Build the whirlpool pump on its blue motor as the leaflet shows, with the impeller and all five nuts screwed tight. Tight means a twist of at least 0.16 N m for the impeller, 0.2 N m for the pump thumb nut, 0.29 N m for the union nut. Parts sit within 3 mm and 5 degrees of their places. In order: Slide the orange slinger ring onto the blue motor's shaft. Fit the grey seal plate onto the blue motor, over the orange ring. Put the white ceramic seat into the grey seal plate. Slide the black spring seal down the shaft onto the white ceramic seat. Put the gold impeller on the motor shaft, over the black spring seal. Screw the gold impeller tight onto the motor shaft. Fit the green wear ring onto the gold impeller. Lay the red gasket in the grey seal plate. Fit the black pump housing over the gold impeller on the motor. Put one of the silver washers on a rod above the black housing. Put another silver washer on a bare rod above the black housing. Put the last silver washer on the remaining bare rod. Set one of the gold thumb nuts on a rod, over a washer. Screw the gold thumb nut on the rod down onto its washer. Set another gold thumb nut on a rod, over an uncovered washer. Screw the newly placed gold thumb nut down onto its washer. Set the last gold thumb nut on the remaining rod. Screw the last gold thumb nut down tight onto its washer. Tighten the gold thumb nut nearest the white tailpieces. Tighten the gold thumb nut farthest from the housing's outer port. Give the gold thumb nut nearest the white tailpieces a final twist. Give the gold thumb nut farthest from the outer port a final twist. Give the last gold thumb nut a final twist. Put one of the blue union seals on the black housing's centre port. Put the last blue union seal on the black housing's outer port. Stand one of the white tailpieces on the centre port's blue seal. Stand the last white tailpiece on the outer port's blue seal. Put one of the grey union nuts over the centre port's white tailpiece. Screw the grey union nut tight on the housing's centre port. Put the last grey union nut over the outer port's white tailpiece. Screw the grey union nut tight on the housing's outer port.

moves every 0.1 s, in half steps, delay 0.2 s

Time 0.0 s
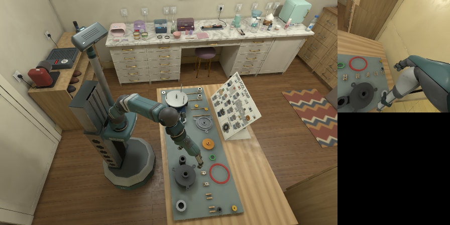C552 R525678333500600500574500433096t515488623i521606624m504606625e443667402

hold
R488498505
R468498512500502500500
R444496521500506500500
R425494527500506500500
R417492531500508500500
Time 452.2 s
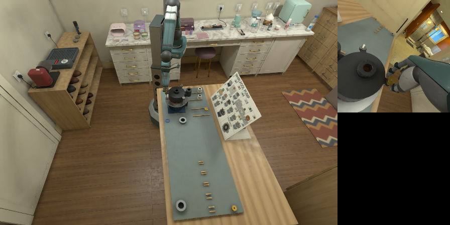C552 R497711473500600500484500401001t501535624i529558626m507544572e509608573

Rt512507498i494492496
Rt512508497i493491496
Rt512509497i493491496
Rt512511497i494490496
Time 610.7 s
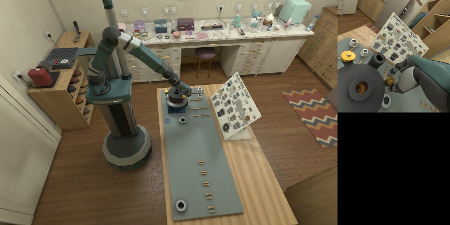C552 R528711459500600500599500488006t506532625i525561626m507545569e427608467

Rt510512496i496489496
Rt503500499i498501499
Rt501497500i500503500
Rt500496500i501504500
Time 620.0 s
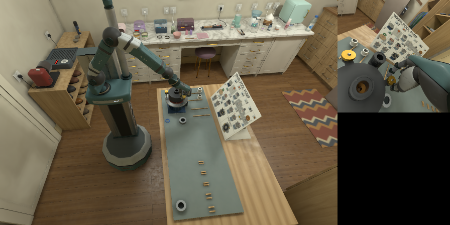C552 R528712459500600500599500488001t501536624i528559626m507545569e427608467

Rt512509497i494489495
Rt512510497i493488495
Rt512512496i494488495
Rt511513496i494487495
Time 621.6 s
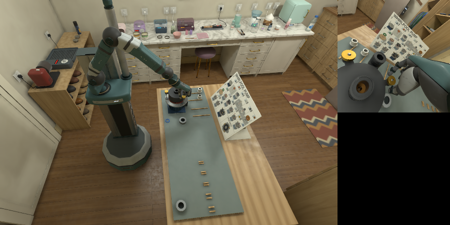C552 R528712459500600500599500488012t503528624i527565626m507545570e427608467

Rt512509499i493489497
Rt512508499
Ri494490496
Rt511509497i494489495
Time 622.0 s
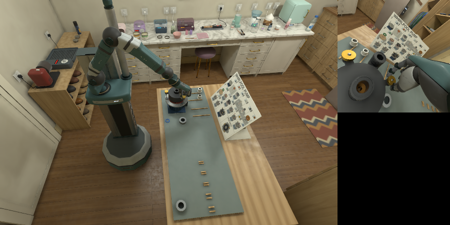C552 R528712459500600500599500488001t502536624i528559626m507545570e427608467

Rt512510497i494489495
Rt512511496i494488495
Rt512513496i495487496
Ri495486495
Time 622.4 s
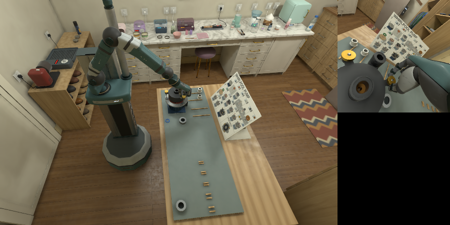C552 R528712459500600500599500488006t506532625i525561626m507545570e427608467

Rt509514495
Rt503499499i497500499
Rt501497499i500502499
Rt500495500i500504500
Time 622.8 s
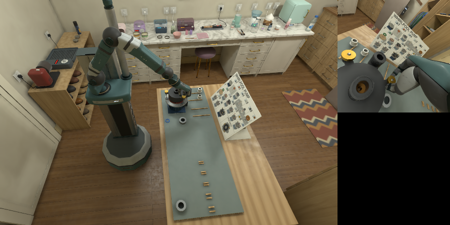C552 R528712459500600500599500488009t513530625i517564626m507545570e427608467

Rt498496500i503503500
Rt492499500i507500500
Rt486504500i512496500
Rt486507500i513493500
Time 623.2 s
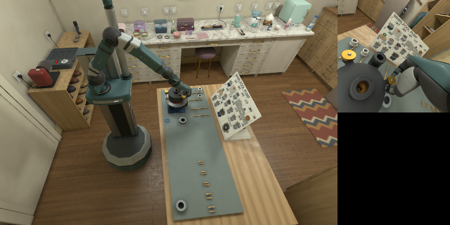C552 R528712459500600500599500488015t515526624i515568626m507545570e427608467

Rt492508500i508493500
Rt501510500i500491499
Rt508513499i494487497
Rt511514498i493486496
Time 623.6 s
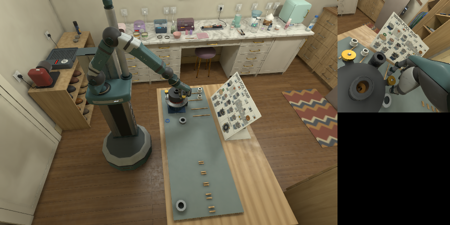C552 R528712459500600500599500488008t500531624i530562626m507545570e427608467

Rt512508499i494489497
Ri494490496
Rt513508498
Rt512510497i494489495
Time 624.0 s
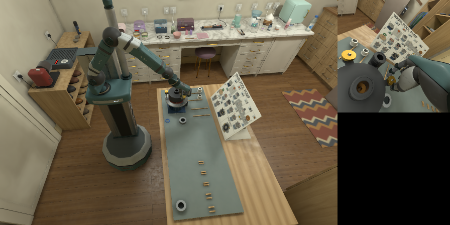C552 R528712459500600500599500488001t502536624i528559626m507545570e427608467

Rt512511496i494488495
Rt512512496i494488495
Rt512513495i495487495
Ri496486495
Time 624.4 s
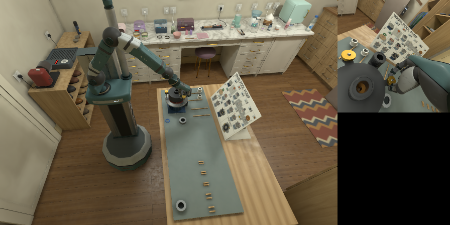C552 R528712459500600500599500488007t507532624i523562626m507545570e427608467

hold
Rt502498500i498501500
Rt501495500i500504500
Rt500495500i501504500
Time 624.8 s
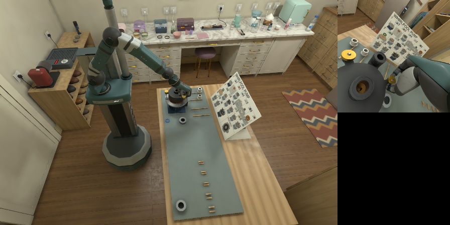C552 R528712459500600500599500489010t514530624i515564626m507545570e427608467

Rt495497500i505502500
Rt489502500i511498500
Rt486506500i514494500
Rt489508500i511492500
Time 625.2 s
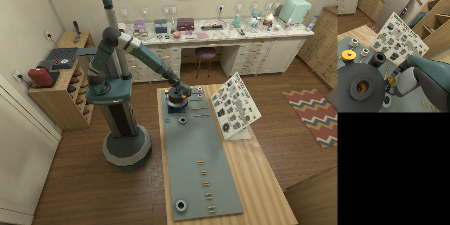C552 R528712459500600500599500488016t514525624i516568626m507545570e427608467

Rt497509500i503492499
Rt506512499i496488497
Rt511514498i493486496
Rt512509499i494489497
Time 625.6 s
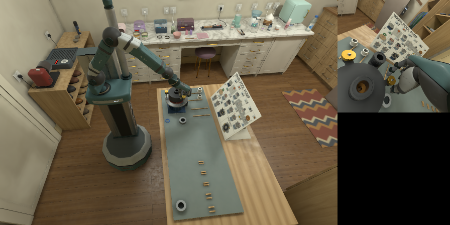C552 R528712459500600500599500488005t499532624i531561626m507545570e427608467

Ri494490497
Rt511508498i493490496
Rt512509497i493489495
Rt512510497i493489495
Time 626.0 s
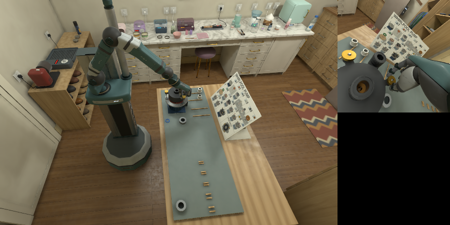C552 R528712459500600500599500488002t503535625i528559626m507545570e427608467

Rt513511496i494488495
Rt513512496i495488495
Rt512513496i496487495
Rt511514496
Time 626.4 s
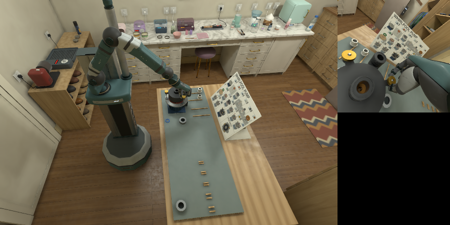C552 R528712459500600500599500489007t506532624i522563626m507545570e427608467

Rt505499500i497500500
Rt504496500i498503500
Rt503495500i499504500
Rt498497500i503503500
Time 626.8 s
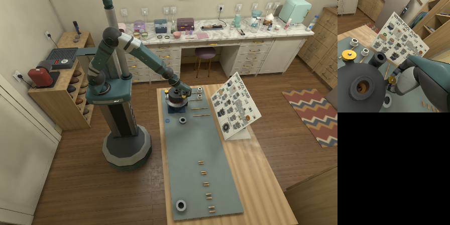C552 R528712459500600500599500489009t512530624i516564626m507545570e427608467

Rt492500500i509500500
Rt486504500i513496500
Rt486507500i512493500
Rt493508499i506492499
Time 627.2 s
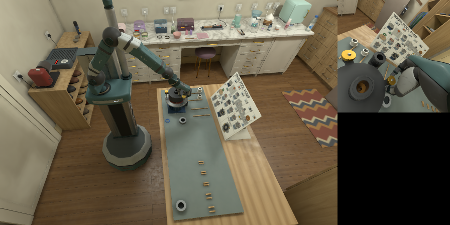C552 R528712459500600500599500488016t511526624i519568626m507545570e427608467

Rt503511499i499489498
Rt510514498i494486496
Rt511513498i493486496
Rt511508499i494490496
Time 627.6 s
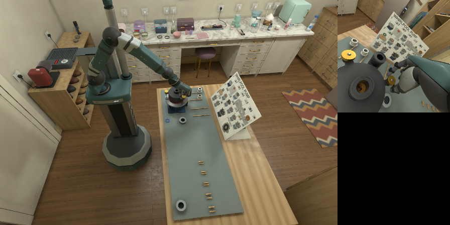C552 R528712459500600500599500488003t500534624i530560626m507545570e427608467

Rt511508499i494490496
hold
Rt511509498
Ri495489496
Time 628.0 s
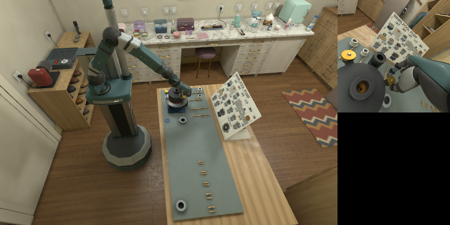C552 R528712459500600500599500488003t503535624i527560626m507545570e427608467

Rt512509498
Ri495489496
Rt512510498
Ri496489496
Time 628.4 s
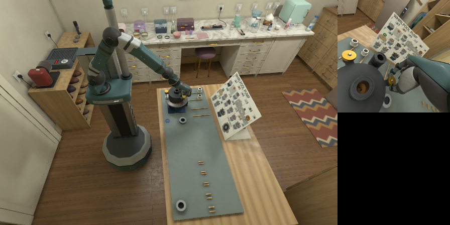C552 R528712460500600500599500489004t504533624i525560626m507545570e427608467

Rt501497500i500503500
Rt500495500i502505500
Rt499496500i503504499
Rt497499500i504501500
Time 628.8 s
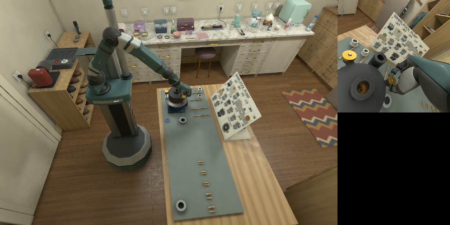C552 R528712460500600500599500489008t505531624i523563626m507545570e427608467

Rt495502500i505498500
Rt494504500i505496500
Rt497505500i503495500
Rt503507500i499493499
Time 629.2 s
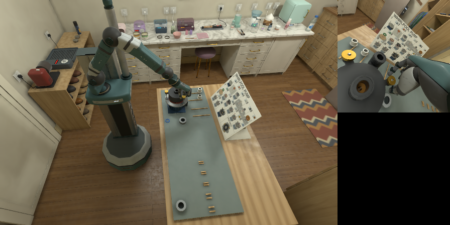C552 R528712459500600500599500488010t501529624i529565626m507545570e427608467

Rt509511499i495488497
Rt511513498i492486496
Rt512508499i494489496
hold
